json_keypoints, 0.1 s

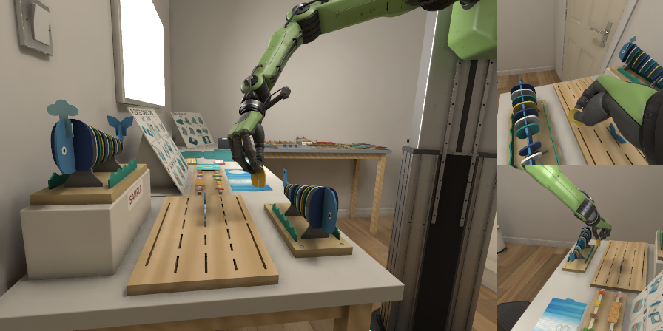R 326 -568 139, 15 33 -93, 92 -38 1, 0, tips 15 42 124, 21 56 125, 3 55 124, -10 40 66. Base. Camera 904 -457 250, -96 -22 -18, -23 97 3
{"arm": {"points": [308.3, -608.1, 250.5, 317.1, -564.6, 138.5, 335.5, -572.3, 138.8], "thumb": [15.3, 42.1, 123.5], "index": [21.2, 56.4, 124.8], "middle": [3.4, 55.0, 124.2], "ring": [-9.8, 40.3, 66.2]}, "base": [0.0, 0.0, 0.000]}

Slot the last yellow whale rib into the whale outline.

{"arm": {"points": [311.3, -584.4, 261.1, 311.6, -538.6, 149.7, 331.4, -541.4, 150.4], "thumb": [15.5, 51.2, 120.3], "index": [20.9, 51.8, 123.1], "middle": [3.9, 50.8, 122.2], "ring": [-9.8, 40.3, 66.3]}}
